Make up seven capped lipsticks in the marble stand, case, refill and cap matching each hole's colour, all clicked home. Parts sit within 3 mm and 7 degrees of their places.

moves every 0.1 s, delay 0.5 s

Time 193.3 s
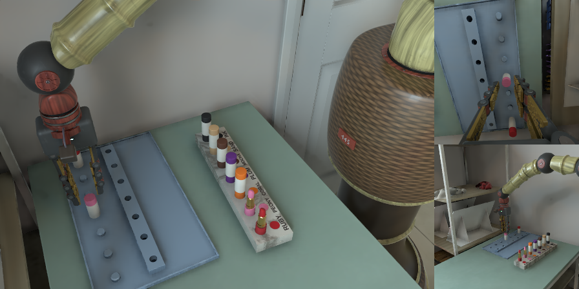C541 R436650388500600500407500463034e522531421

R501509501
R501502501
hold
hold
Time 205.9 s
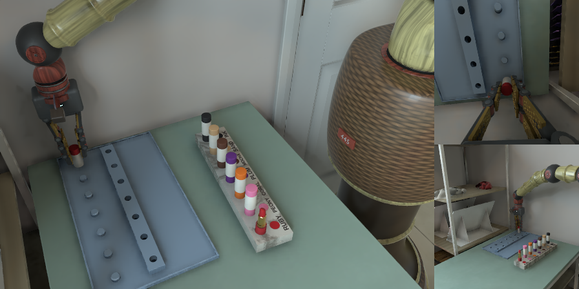C541 R417659426500600500407501463021e512545441

R550486475
R551488475
R551489475
R551490476
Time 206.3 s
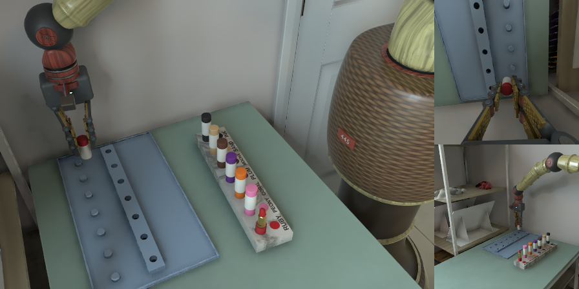C541 R428648421499600500407500463021e520527439

R550490475
R550491475
R550492475
R551493476
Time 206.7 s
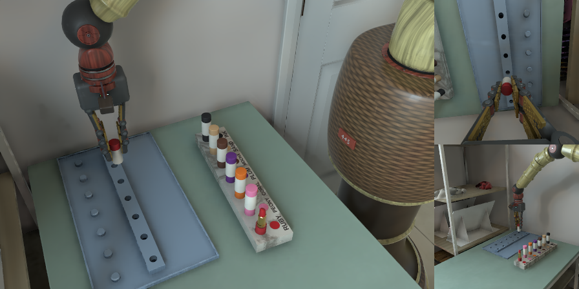C541 R449643411499600500407500463021e532511433

R551493476
R550493476
R550494475
R550495475
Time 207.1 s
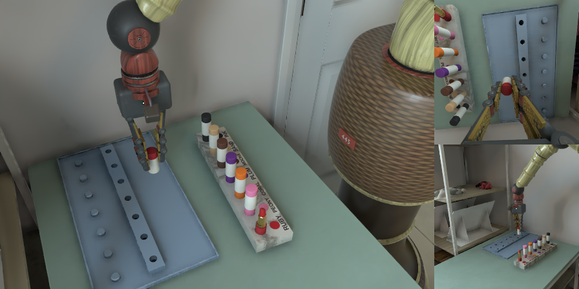C541 R471639400499600501407500463021e544499428

R550495476
R547496478
R541497480
R531499485
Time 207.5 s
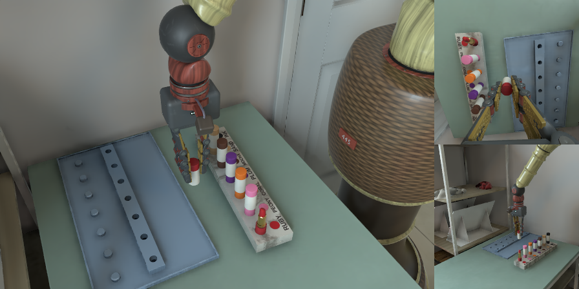C541 R493637390499600501407500463021e556491424

R520501490
R510500496
R503499500
hold
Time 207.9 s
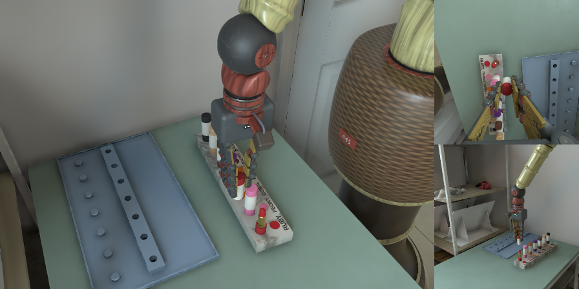C541 R514635379499600501407500463021e568486419

hold
hold
hold
hold
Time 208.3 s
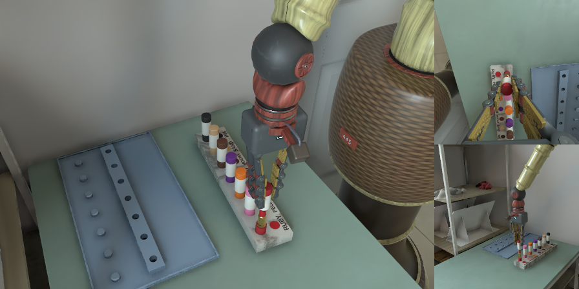C541 R524636374500600501407500463021e573485417

R499499502
hold
hold
hold
R501502501
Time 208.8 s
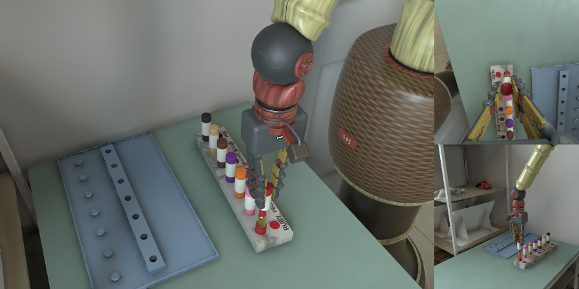C541 R523636374500600501407500463021e573485417

R501508502
R501515502
R501518501
R501518501
R501516501
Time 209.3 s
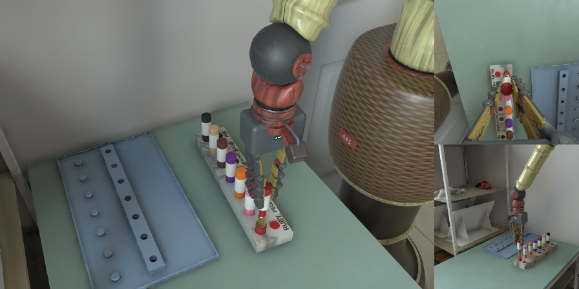C541 R523636374500600501407500463021e572485417

R500512502
R500507502
R500504501
R501504501
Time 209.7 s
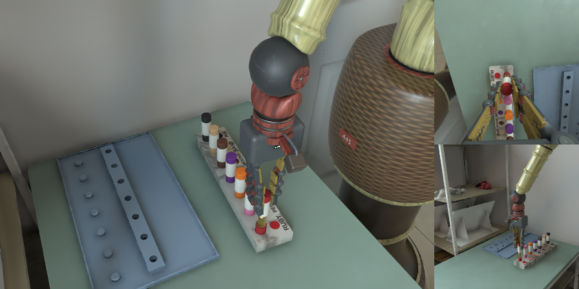C541 R523642374501600501407501463021e569488414

hold
R501502502
hold
hold
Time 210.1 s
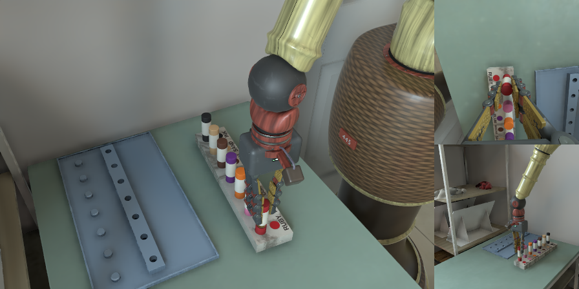C541 R523649374500600501407501463021e567492412

R501498502
R501495501
hold
R501498501
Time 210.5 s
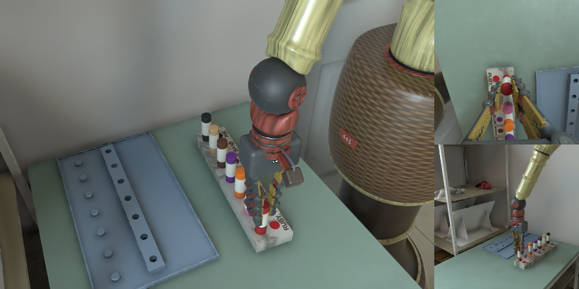C541 R523649374500600501407500463021e566493412

R501502502
R501504502
hold
hold
